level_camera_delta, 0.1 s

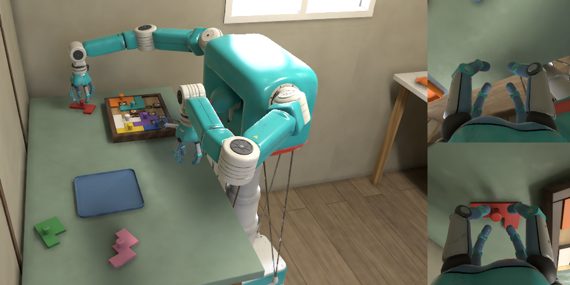R -513 946 1726, 1 100 0, 65 0 -76, 43, tips 0 -28 123, 28 0 123, 0 29 123, -28 0 123. L -29 816 1145, -1 100 -1, -61 0 80, 45, tips 0 29 123, 29 0 123, 0 -29 123, -29 0 123. Base. Camera 993, 3 55 83, 100 -6 0

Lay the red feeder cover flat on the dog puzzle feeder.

R500501500500500500496t500503500i496500500m500497500r504500500 L500500500500500500499t500499500i499500500m500500500r500500500 B500500500
